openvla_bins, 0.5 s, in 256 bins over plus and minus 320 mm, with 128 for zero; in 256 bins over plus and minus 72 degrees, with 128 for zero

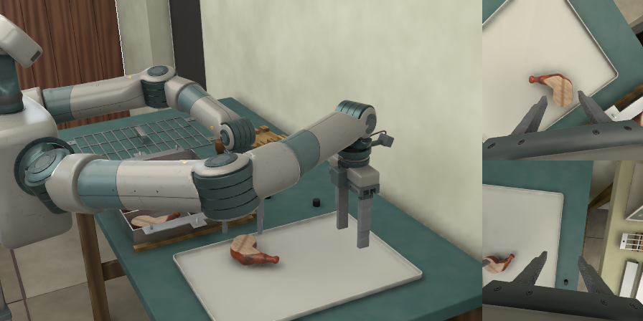R 240 155 1429, 5 91 40, 36 36 -86, 78. L 4 172 1697, 4 92 40, -99 -1 13, 78. Base. Camera 929, -5 -91 -40

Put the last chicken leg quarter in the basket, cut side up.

128 128 128 128 128 128 156 128 128 128 128 128 128 156 128 128 128
